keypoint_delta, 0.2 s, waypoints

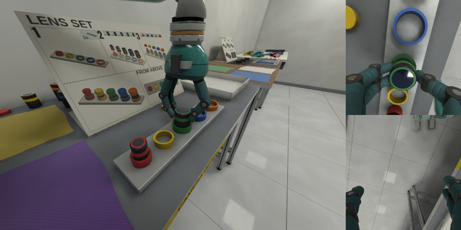R 382 -45 98, 0 100 1, -94 0 34, 126, tips 0 -75 146, 12 74 147, -12 74 147. L 25 149 249, 0 100 1, 83 0 -56, 32, tips 0 25 145, 12 -24 146, -12 -24 146. Base. Head 20 32. Camera 210, 0 53 85, 100 0 0

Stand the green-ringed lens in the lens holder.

R500500501500501498500501498 L500508500488500508512500492t500487496i500511497m500511497 B500499500 E499500
